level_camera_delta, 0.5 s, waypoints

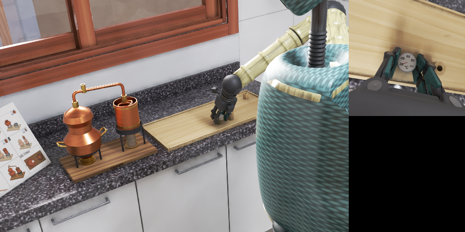R 126 925 1799, -23 86 45, 89 0 45, 41. Base. Camera 1896, -4 45 89, 100 9 0

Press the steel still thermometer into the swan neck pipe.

R496457498500500500492 B500500500
